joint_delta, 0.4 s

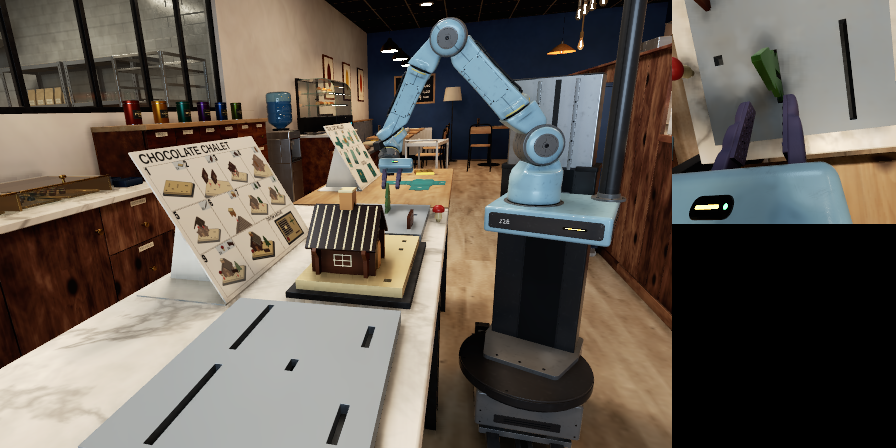R joints 58 36 -18 120 -93 -67 -131, 315 -371 912, 61 23 -76, 36 -93 0, 30. Torso joints 505. Base. Camera 1379 256 1132, -76 -59 -27, -60 80 -5

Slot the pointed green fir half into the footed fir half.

R489514509509522521475500 B500500500
